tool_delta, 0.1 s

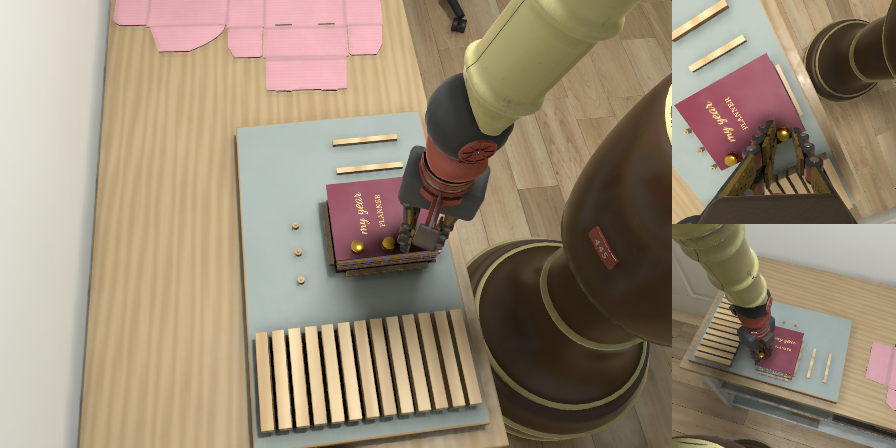R 131 694 307, 0 100 0, 95 0 -30, 23. Base. Camera 1555, 1 91 42, 100 -1 0

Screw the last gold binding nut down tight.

R500499501500500445500 B500500500
